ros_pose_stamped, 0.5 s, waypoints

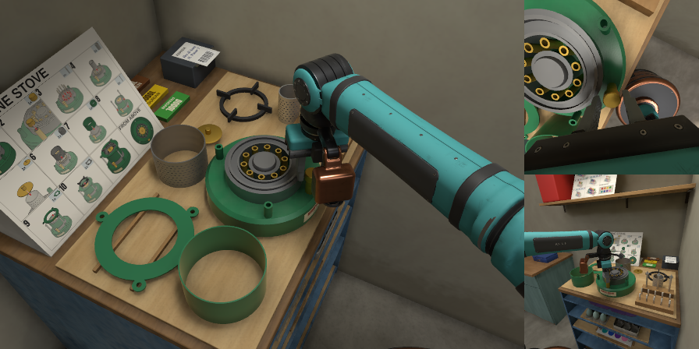R 388 -371 131, 0 0 -100, -93 -36 0, 38. Camera 366 248 827, 13 -64 -75, -98 -20 0
pose: {position: {x: 0.3879, y: -0.3710, z: 0.1310}, orientation: {x: -0.823, y: 0.567, z: -0.001, w: 0.001}}
gripper: {position: 0.0381}

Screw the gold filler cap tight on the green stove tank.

pose: {position: {x: 0.3880, y: -0.3714, z: 0.1304}, orientation: {x: -0.830, y: 0.558, z: 0.000, w: 0.003}}
gripper: {position: 0.0211}
